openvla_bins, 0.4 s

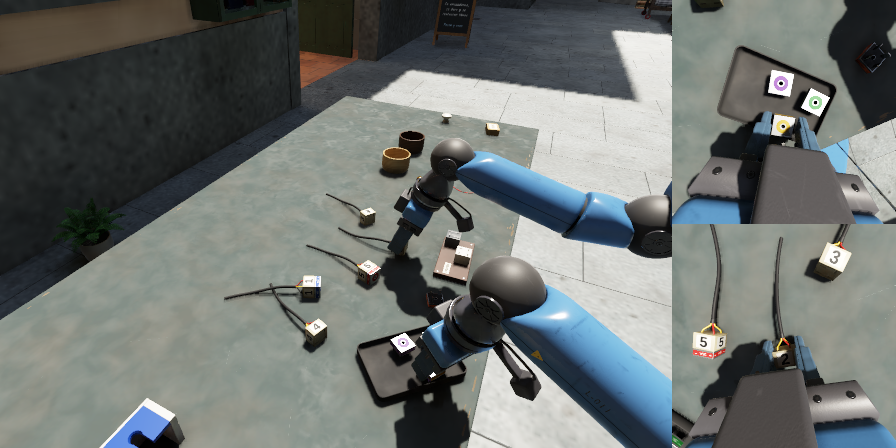R 133 37 849, -32 68 66, 42 -52 74, 30. L 146 209 599, -17 62 77, 87 -27 41, 36. Camera 550, 1 -81 -58

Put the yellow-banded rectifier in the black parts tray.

128 131 131 128 128 128 132 128 128 128 128 128 128 97
